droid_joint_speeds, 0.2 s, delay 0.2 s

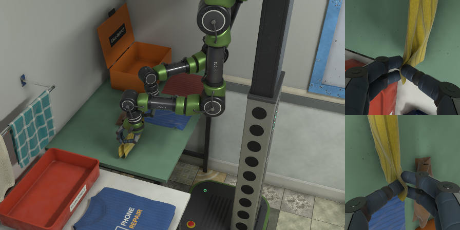R joints -45 11 79 8 -99 45, 438 96 108, 46 -1 -89, 89 2 46, 0, tips 0 -5 141, 12 6 144, -12 5 143. L joints 14 -9 101 -2 -104 -15, 436 300 109, 47 -1 -89, -89 -1 -47, 0, tips 0 6 141, 12 -7 144, -12 -8 144. Torso joints 799. Base. Camera -278 1647 1401, 27 -75 -60, -94 -34 1

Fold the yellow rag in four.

[-0.15, -0.14, 0.04, -0.08, 0.21, 0.14, 1.00, 0.000, 0.000, 0.000, 0.000, 0.000, 0.000, 0.000, 0.000, 0.000, 0.10, -0.20, 0.04, 0.06, 0.28, -0.09, 1.00, 0.000, 0.000, 0.000, 0.000, 0.000, 0.000, 0.000, 0.000, 0.000, 0.000, 0.000, 0.000, 0.00]
